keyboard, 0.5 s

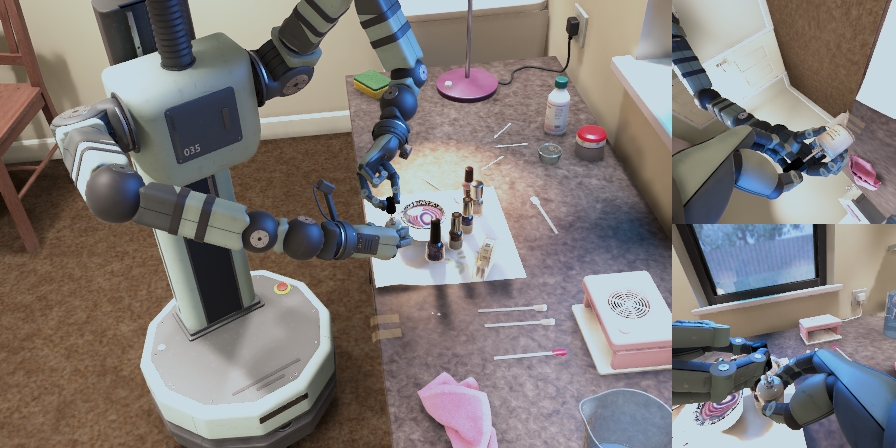R 40 838 976, 34 53 77, 91 1 -41, 22, tips 12 20 105, 21 55 106, 7 54 106, -9 36 47. L 34 777 989, 35 37 -86, 93 -7 35, 11, tips 13 -28 104, 20 -52 105, 5 -52 105, -9 -37 47. Camera 955, -5 64 77, 100 8 0

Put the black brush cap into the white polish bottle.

R> x15 L> d1 f17 w1 x11
